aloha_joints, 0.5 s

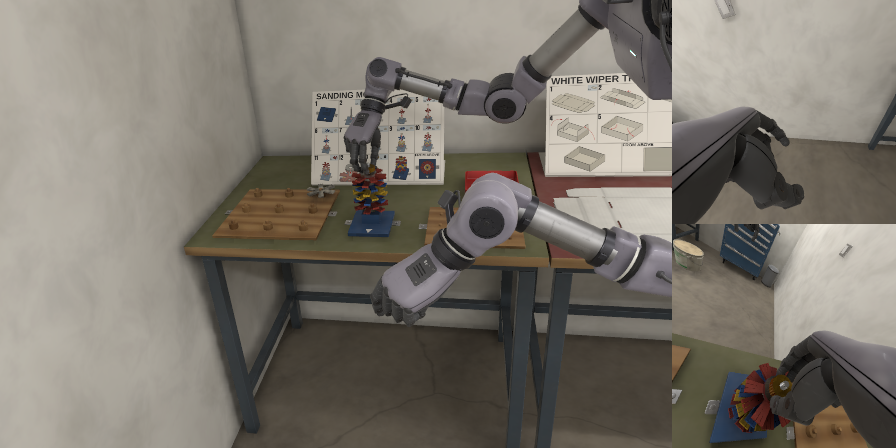R joints 33 16 75 48 -93 -63, 579 -303 950, -1 -1 -100, 41 91 -2, 26, tips 14 27 124, 22 68 125, 5 68 124, -11 40 61, -27 38 56. L joints -12 10 126 4 -76 45, 421 294 960, 14 -33 -93, -85 -52 6, 36, tips 15 -11 124, 24 -82 126, 5 -43 74, -11 -40 66, -27 -38 59. Torso joints 553. Base. Camera 321 984 1494, 24 -85 -47, -97 -22 -10
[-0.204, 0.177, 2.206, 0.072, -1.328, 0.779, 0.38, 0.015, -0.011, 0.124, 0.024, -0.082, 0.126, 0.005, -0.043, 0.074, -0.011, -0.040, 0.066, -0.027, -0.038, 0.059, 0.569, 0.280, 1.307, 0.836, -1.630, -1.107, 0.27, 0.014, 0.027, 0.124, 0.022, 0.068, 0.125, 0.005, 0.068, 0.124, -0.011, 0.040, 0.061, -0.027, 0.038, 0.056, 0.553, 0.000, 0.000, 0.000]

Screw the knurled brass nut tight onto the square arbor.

[-0.203, 0.175, 2.205, 0.070, -1.327, 0.778, 0.38, 0.015, -0.011, 0.124, 0.023, -0.082, 0.126, 0.005, -0.044, 0.073, -0.011, -0.040, 0.066, -0.027, -0.038, 0.059, 0.328, 0.089, 1.621, 0.099, -1.306, -0.023, 0.12, 0.017, 0.045, 0.119, 0.021, 0.059, 0.122, 0.005, 0.060, 0.121, -0.011, 0.041, 0.057, -0.027, 0.038, 0.053, 0.553, 0.000, 0.000, 0.000]
